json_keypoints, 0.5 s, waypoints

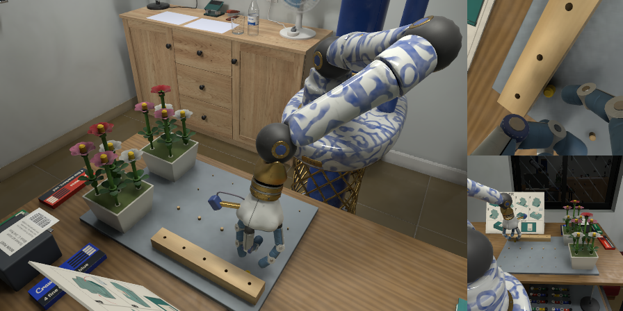R 592 55 842, 34 0 -94, -94 -2 -34, 38, tips 0 27 107, 23 13 147, -23 13 147. Base. Camera 968 263 1426, -67 -44 -60, -54 84 -1
{"arm": {"points": [551.0, 54.3, 955.2, 618.6, 55.2, 852.0, 564.5, 54.2, 832.6], "thumb": [0.0, 27.1, 106.9], "index": [23.0, 13.4, 146.6], "middle": [-23.0, 13.4, 146.7]}, "base": [0.0, 0.0, 0.000]}

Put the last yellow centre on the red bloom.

{"arm": {"points": [561.8, 54.3, 926.3, 628.9, 55.2, 822.9, 575.8, 54.2, 803.8], "thumb": [0.0, 26.0, 105.7], "index": [22.9, 13.3, 146.7], "middle": [-22.9, 13.3, 146.8]}}
